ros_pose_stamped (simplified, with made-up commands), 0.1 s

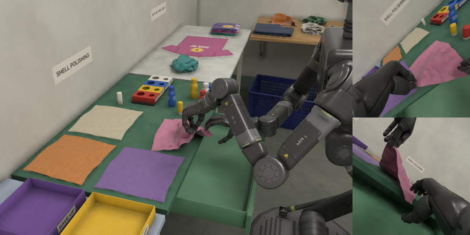R 446 6 780, 71 3 -71, 71 3 71, 70, tips 15 4 124, 21 89 125, 4 89 125, -13 90 122, -27 90 109. L 496 159 893, 5 -1 -100, -99 10 -5, 0, tips 15 -41 124, 22 -52 126, 2 -47 124, -13 -47 122, -28 -49 109. Base. Camera 227 1194 1553, 27 -82 -50, -95 -30 -1
right_pose: {position: {x: 0.4457, y: 0.0060, z: 0.7800}, orientation: {x: 0.638, y: 0.668, z: 0.277, w: 0.264}}
right_gripper: {position: 0.0698}
right_thumb: {thumb_x: 0.0149, thumb_y: 0.0045, thumb_z: 0.1243}
right_index: {index_x: 0.0208, index_y: 0.0893, index_z: 0.1255}
right_middle: {middle_x: 0.0039, middle_y: 0.0893, middle_z: 0.1253}
right_ring: {ring_x: -0.0127, ring_y: 0.0896, ring_z: 0.1215}
right_little: {little_x: -0.0272, little_y: 0.0904, little_z: 0.1088}
left_pose: {position: {x: 0.4961, y: 0.1592, z: 0.8926}, orientation: {x: -0.670, y: 0.742, z: -0.018, w: 0.015}}
left_gripper: {position: 0.0000}
left_thumb: {thumb_x: 0.0147, thumb_y: -0.0413, thumb_z: 0.1245}
left_index: {index_x: 0.0220, index_y: -0.0518, index_z: 0.1262}
left_middle: {middle_x: 0.0024, middle_y: -0.0466, middle_z: 0.1245}
left_ring: {ring_x: -0.0127, ring_y: -0.0466, ring_z: 0.1219}
left_little: {little_x: -0.0276, little_y: -0.0492, little_z: 0.1091}
base: {forward: 0.0000, left: 0.0000, turn_left: 0.000}

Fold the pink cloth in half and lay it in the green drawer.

right_pose: {position: {x: 0.4499, y: 0.0067, z: 0.7802}, orientation: {x: 0.638, y: 0.668, z: 0.277, w: 0.264}}
right_gripper: {position: 0.0701}
right_thumb: {thumb_x: 0.0147, thumb_y: 0.0038, thumb_z: 0.1243}
right_index: {index_x: 0.0206, index_y: 0.0888, index_z: 0.1254}
right_middle: {middle_x: 0.0040, middle_y: 0.0897, middle_z: 0.1253}
right_ring: {ring_x: -0.0124, ring_y: 0.0888, ring_z: 0.1220}
right_little: {little_x: -0.0281, little_y: 0.0914, little_z: 0.1088}
left_thumb: {thumb_x: 0.0206, thumb_y: -0.0824, thumb_z: 0.1003}
left_index: {index_x: 0.0178, index_y: -0.0246, index_z: 0.1121}
left_middle: {middle_x: 0.0054, middle_y: -0.0379, middle_z: 0.1190}
left_little: {little_x: -0.0275, little_y: -0.0500, little_z: 0.1091}
base: {forward: 0.0000, left: -0.0002, turn_left: 0.000}
